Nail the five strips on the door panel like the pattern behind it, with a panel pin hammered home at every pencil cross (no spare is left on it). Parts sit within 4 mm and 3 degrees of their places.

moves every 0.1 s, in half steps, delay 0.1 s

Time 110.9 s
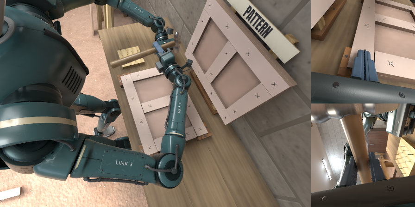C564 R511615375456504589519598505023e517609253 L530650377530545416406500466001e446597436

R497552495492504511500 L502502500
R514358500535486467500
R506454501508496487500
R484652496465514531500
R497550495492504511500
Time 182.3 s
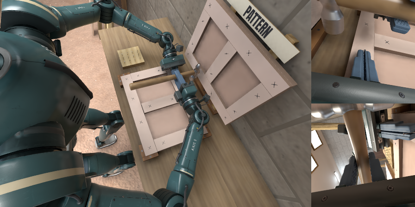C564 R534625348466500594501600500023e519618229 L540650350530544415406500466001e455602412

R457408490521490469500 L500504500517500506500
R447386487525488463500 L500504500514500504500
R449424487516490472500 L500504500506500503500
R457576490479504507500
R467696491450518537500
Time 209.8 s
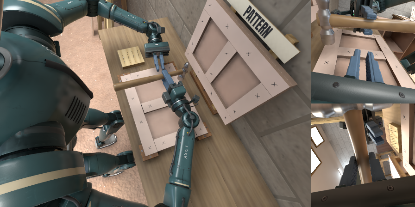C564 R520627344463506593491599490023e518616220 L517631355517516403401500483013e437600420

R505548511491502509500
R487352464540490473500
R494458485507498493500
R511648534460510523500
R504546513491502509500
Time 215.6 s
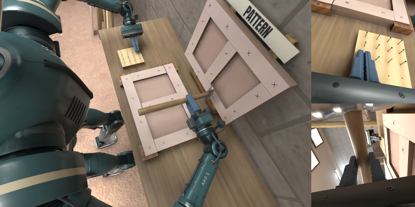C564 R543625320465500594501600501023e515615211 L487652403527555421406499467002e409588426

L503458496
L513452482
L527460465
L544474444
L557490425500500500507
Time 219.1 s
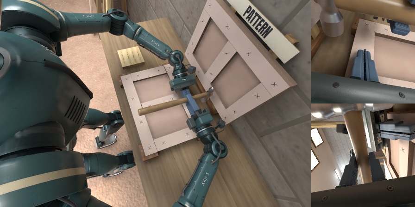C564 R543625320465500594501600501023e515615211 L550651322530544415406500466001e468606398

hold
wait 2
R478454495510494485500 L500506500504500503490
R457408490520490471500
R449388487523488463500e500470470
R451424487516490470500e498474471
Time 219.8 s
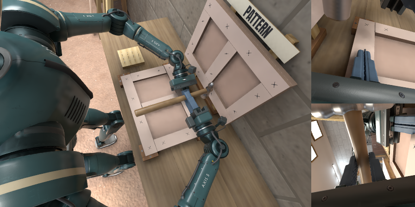C564 R537613319460497592514598510023e515611207 L551651322530545416406499466001e469605398

R457572488481506507500e478500467
R465694489452518538500e468524471
R495550495490504511500e491510493
R518358503537486467500e520484515
R506460503508496487500e508490503
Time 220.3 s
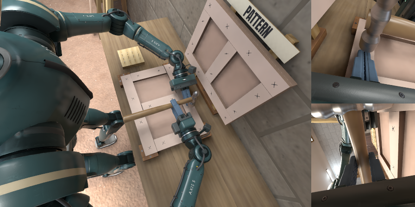C564 R531619316461502592514599504023e513611203 L551651322530545416406499466001e469605398

R485646494466514529500
R497548494492504511500
R516362500536486471500
R504460503508496489500
R485646494464514529500
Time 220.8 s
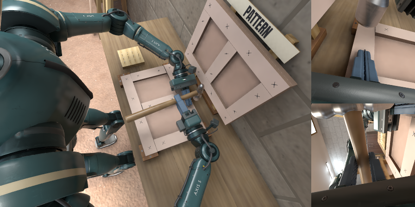C564 R532611317458499591521597511023e513611203 L551651322530545416406500466001e469605398

R497548494492504511500e491506493
R516360500539486469500
R504462503508496489500
R483648494464514529500
R495544495493504509500
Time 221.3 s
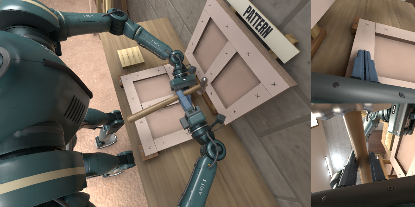C564 R530629316463507593509600496023e511613202 L551651322530545416406499466001e469605398

R516356502537486469500
R508452503510496487500e512486504
R484640496465516531500
R486580488479516537500
R507410493516504514500
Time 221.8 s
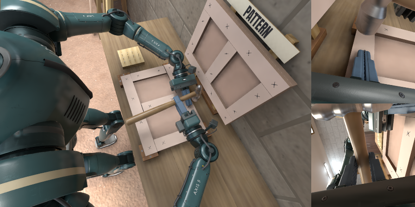C564 R530629315465505594503600496023e509614201 L551650322530545416406499466001e469605398

R554424518516498502500
R589526539502498502500
R568556532
hold
hold
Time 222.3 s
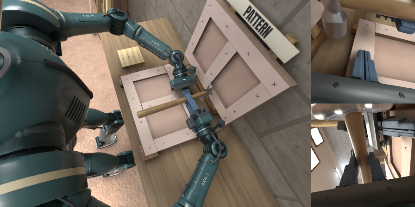C564 R543625320464499593500600501023e515615212 L551651322530545416406499466001e469605398

R500500500
hold
hold
L500500500500500500500
hold
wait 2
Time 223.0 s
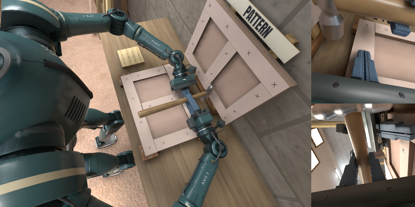C564 R543625320464499593501600501023e515615212 L551650322530545416406499466001e469606398

L500500500500500500512
hold
hold
hold
hold
L494496517502500500500
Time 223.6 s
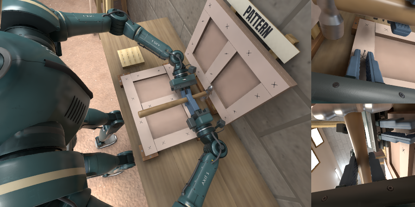C564 R543625320464499593501600501023e515615212 L551651322530545416406499466013e469606398

R498498500 L483492538
R486494498 L466470540492500497500
R471490494 L448448525479500491500
R457486490500500500500 L440436510471500490500
R447482489 L440436498469502490500
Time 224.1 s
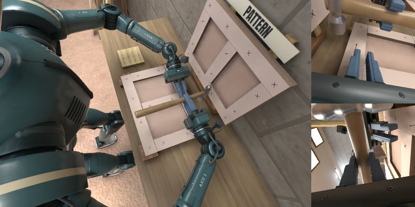C564 R538624319465500594500600501023e513615207 L540641329532533411406500466013e456607408

R451484489 L450446493473502490500
R463488493 L462460495479500493500
R478492497 L478478497488500496500
hold
hold
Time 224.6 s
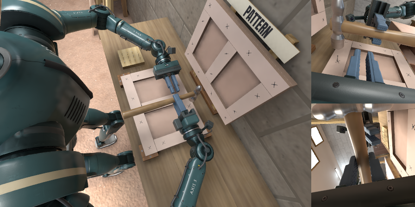C564 R530622318464500593500600500023e510613202 L532632327533517407406500466013e448610411

hold
R515430492528492476500 L500500500
R524394487546486462500
R505534497505500495500
R477680507461516533500
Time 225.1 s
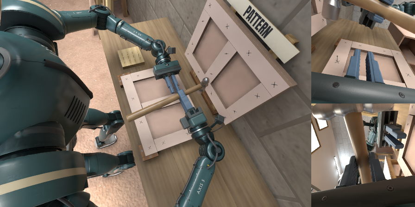C564 R532616317460493591512598513023e511615204 L532632328533517407406500466013e448610411

R492548499493504509500e491506493
R519356493539486469500
R506460499508496489500
R475646507462514529500
R492544499492504511500
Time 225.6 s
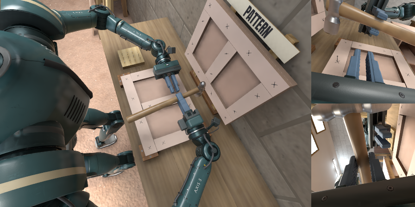C564 R530629317464498593503600503023e509617203 L532632327533517407406499467013e448610411

R519356493539486469500
R506460499508496489500
R477648505462514529500e480514485
R492548499492504511500e491506493
R521352493541486469500
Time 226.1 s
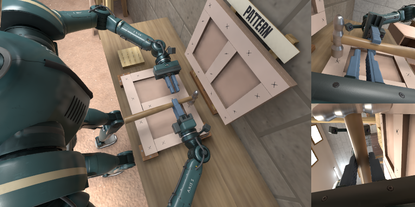C564 R532621316462492592507599511023e509618204 L532632327533517407406499467013e448610411

R508450501510496487500
R479642507462516527500
R477608503466516529500
R494454499495504503500
R502424500503498494500
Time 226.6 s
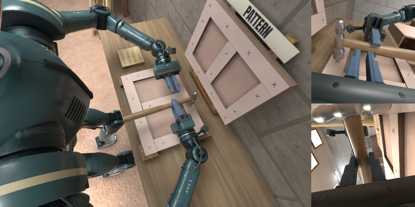C564 R530626317467501594500600500023e509615202 L532632327533517407406499467013e448610411

R500466500
hold
hold
R515434492527490482500
R526404486543484470500
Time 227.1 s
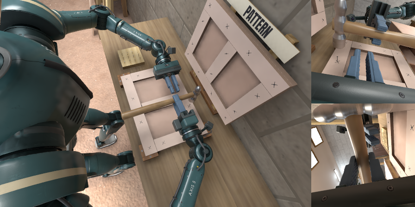C564 R531617317463495593506600507023e510614202 L532632327533517407406499467013e448610411

R506544497502500498500e497516510
R481688509459516535500e477524491
R492552501490504511500
R516354490539486469500
R504460499508496489500
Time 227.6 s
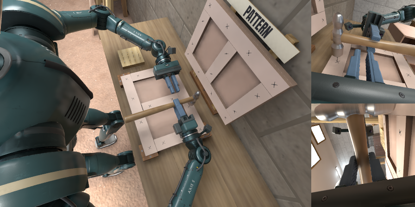C564 R533613316460488591512598518023e510616204 L532632327533517407406500466013e448610411

R479650507462512527500
R492546499491504509500
R517352492538488471500
R504462501507496491500e510486499
R479648507464512527500
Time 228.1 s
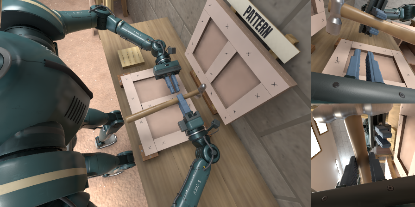C564 R533618316461493592510599512023e510616204 L532632328533517407406500467013e448610411

R492550499490504511500
R518354490539488469500
R504462499507496491500
R479650507462512529500
R492550499490504511500
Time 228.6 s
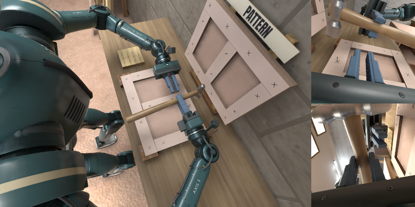C564 R531632317465499594501600502023e508618204 L532632327533517407406499466013e448611411

R516358490539488469500
R504462499507496491500e510486499
R479650509462514529500
R494546499493504509500
R516356490539486469500
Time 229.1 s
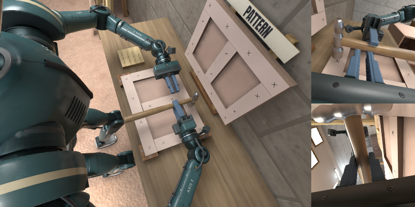C564 R531630316465496594502600505024e508619204 L532632327533517407406499467013e448611411

R506452499510496489500
R481644509462514529500
R481600505466512528500
R498438502496502501500
R504410501505498495500e516460486
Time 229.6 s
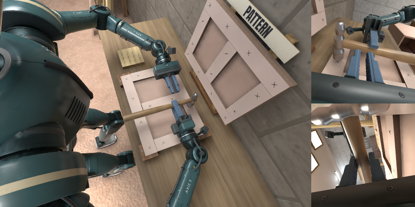C564 R531623317467500594500600500023e509616202 L532632327533517407406499466013e448611411

R500460498
R500496498502500498500
hold
R498488498505498497500
R488438482521490483500
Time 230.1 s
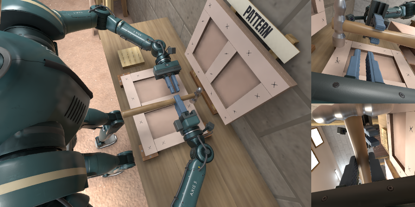C564 R531621317466499594501600501023e510613201 L532632327533517407406499467013e448610411

R482418471530484476500
R499560504491498507500
R519692537456514538500
R505548509492504511500
R482356469537488469500
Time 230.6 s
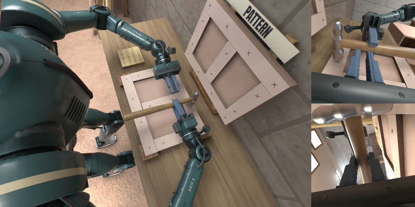C564 R531630317464499593498600500024e509617204 L532632328533517407406499466013e448610411

R493460489507498491500e504484488
R514652530462512529500
R505548509491502509500
R482350469539488469500
R493460491507498491500
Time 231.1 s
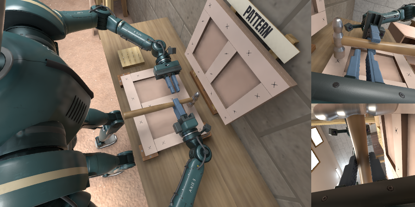C564 R529614314460492591509599512023e509615201 L532632327533517407406500467013e448610411

R514650530462512529500
R505550509491502509500
R482350469539488469500e500472472
R493460491507498491500
R514652530462512529500
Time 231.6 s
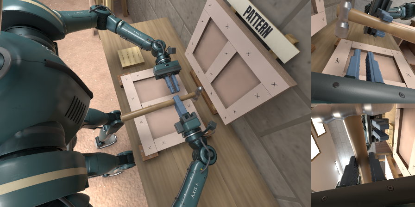C564 R529619314462496592506600507023e510614201 L532632327533517407406500467013e448610411

R507552509490502511500
R484354469536488471500
R493460491507498491500
R512650530464512529500
R505550511490502511500e501508508
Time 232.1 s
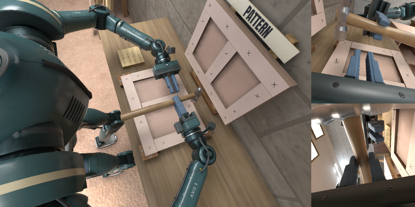C564 R531635318465502594496600496024e509617204 L532632327533517407406499466013e448611411

R484350469539488469500e502470472
R493454489510498489500
R514648530462512529500
R514596530468510528500
R499430504498502502500
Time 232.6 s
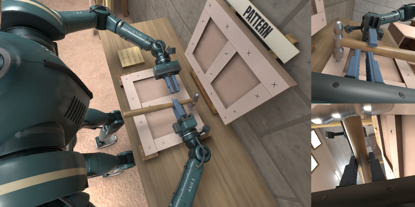C564 R532633319466503594495600495023e510617205 L532632328533517407406499466013e448611411

R493404491503498494500
R497458495505498495500
hold
hold
R488446488516490486500
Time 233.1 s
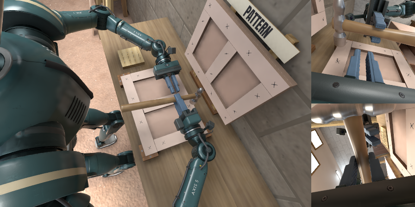C564 R531621317465502594497600496023e511612202 L532632327533517407406499466013e448611411

R480426483525482481500
R501560510490494511500
R521690537458510541500
R505552509490504511500e501508510
R480358471535492467500e499466465
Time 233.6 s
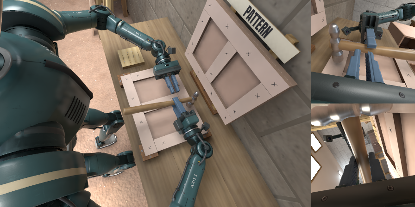C564 R531630319461502592492599494024e512616206 L532632328533517407406499466013e448610411

R493462491505498493500
R516644529465508531500
R507550509490502511500
R480356471535490467500
R491462489505498491500
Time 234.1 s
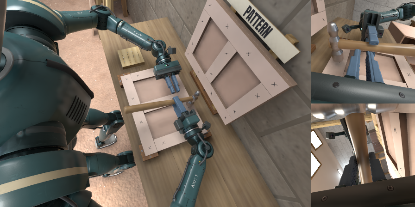C564 R529615316458497591502600504023e512613203 L532632327533517407406500467013e448610411

R516644529465510531500
R507548509492502511500
R482356471537490467500e499466465
R491462489505498491500e504480486
R516646529463510531500
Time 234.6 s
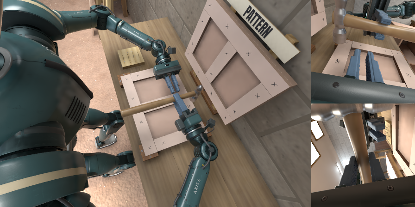C564 R530627318461503592494600495023e512612203 L532632327533517407406500467013e448610411

R505546509490502511500
R480358473535490469500
R491462491507498493500
R516648529466510529500
R507548509492502511500
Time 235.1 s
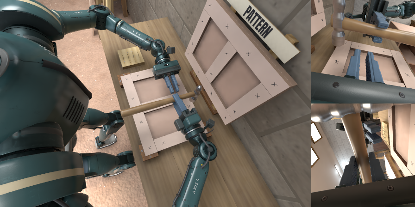C564 R531633319462505592489599491023e512616206 L532632327533517407406499466013e448611411

R482358471535490467500e499468467
R491464491505498493500e504484488
R516646529463510531500e507524537
R507552509490502511500e501512510
R482360471535490467500
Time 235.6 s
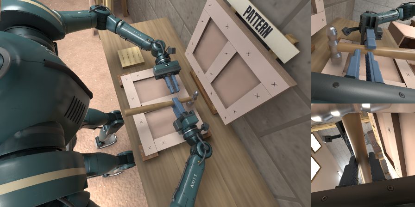C564 R531631319461502592491599494024e512615206 L532632328533517407406499466013e448610411

R491464491507498493500
R516644529466510529500
R507548509492502511500
R482358471535490467500
R491458489507498491500
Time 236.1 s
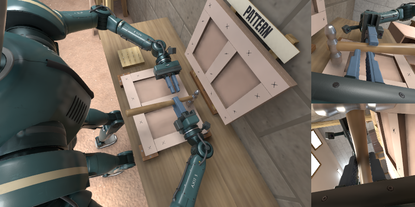C564 R529619316459498591500600502023e511613203 L532632327533517407406499467013e448611411

R518648531463510531500e509522538
R514590528472510526500
R496418501502502488500
R488396488508498483500
R495452495
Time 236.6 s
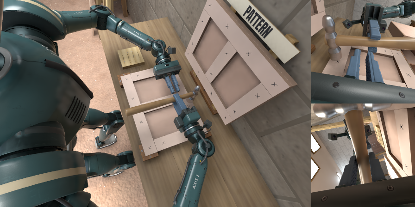C564 R530621319463506592495599491023e514610203 L532632327533517407406500467013e448610411

hold
hold
R492448471522498487500
R487428450531498480500
R506568487491506509500
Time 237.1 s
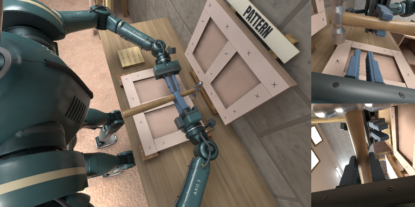C564 R529612314462498592502600503023e510610199 L532632327533517407406499467013e448611411

R522696531457512536500
R505554511490502511500 L502502502498500500500
R482352469537492469500e491468462
R491458489505498491500
R514646530464508525500
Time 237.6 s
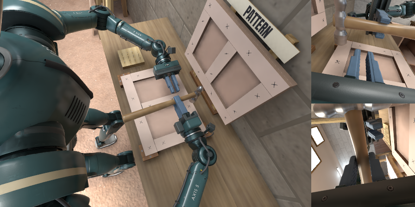C564 R530627315465506593494599492023e510610199 L531632327533516407406500467013e448611411

R507550511492502511500
R482350469538492471500
R492458487507498493500 L496496497
R514650530464508527500
R507550511492502511500e505508511
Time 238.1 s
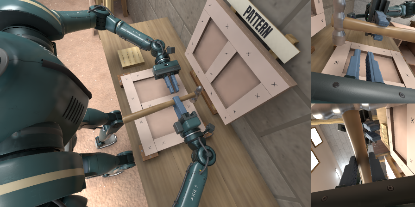C564 R531633317465507594488599488023e510614203 L532632327533517407406500466013e448611411

R482352471537492469500e493468463
R491460489505498491500
R516650531464508527500
R507548511492502511500
R482350469537492469500
